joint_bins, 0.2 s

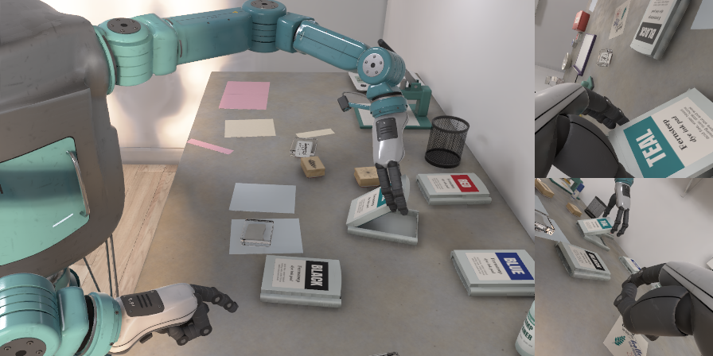R joints 111 24 -116 99 -80 9 172, 524 61 79, 9 33 -94, 25 91 34, 0, tips 33 78 95, 29 110 121, 5 40 64. L joints 90 89 -81 89 114 -52 -74, 514 525 90, 26 24 -94, -55 83 6, 85, tips 15 5 125, 22 -88 126, 3 -103 126. Torso joints 179. Camera 869 -140 575, -61 58 -54, 69 72 0

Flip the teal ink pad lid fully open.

128 128 128 128 128 128 128 0 128 128 128 128 128 128 128 128 128 134 129 135 132 125 103 151 185 128 128 128 128 128 128 128 128 128 128
